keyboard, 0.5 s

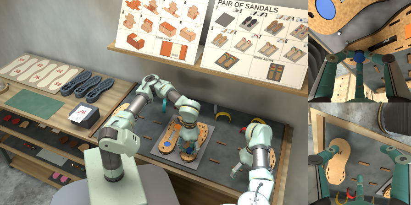R 365 991 695, 0 100 2, -80 -1 59, 110, tips 0 -63 147, 55 31 147, -55 32 146. L 145 1018 844, 6 100 -8, 43 5 90, 26, tips 0 21 146, 19 -11 146, -18 -10 146. Base. Camera 1076, -1 65 76, 100 2 0

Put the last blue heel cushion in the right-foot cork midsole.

L> f4 w1 i5 j3 x15
